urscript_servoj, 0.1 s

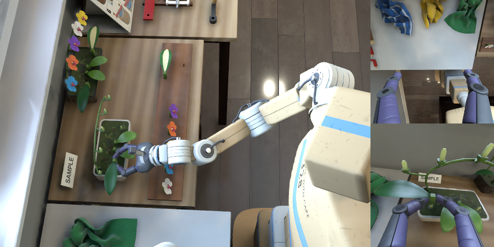R joints 33 6 -40 80 30 -54 101, 629 -189 110, 86 -8 -50, -4 -100 9, 8, tips 0 -12 146, 0 13 147. L joints 141 7 -146 60 -85 64 -150, 453 281 389, 0 0 -100, 0 -100 0, 126, tips 0 75 146, 0 -74 147. Torso joints 496. Base. Camera 322 420 1664, 6 -43 -90, -100 -3 -5
servoj([0.5684, 0.1121, -0.6964, 1.4044, 0.5176, -0.9355, 1.7714]) # right
rq_move(238) # right
set_thumb([0.000, -0.012, 0.146]) # right
set_index([0.000, 0.013, 0.147]) # right
servoj([2.4679, 0.1148, -2.5486, 1.0434, -1.4787, 1.1195, -2.6232]) # left
rq_move(0) # left
set_thumb([0.000, 0.075, 0.146]) # left
set_index([0.000, -0.074, 0.147]) # left
set_torso([0.496])
set_base([0.000, 0.000, 0.0000])

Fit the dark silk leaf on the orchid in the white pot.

servoj([0.5657, 0.1101, -0.6879, 1.3985, 0.5067, -0.9281, 1.7773]) # right
rq_move(255) # right
set_thumb([0.000, -0.001, 0.141]) # right
set_index([0.000, -0.006, 0.139]) # right
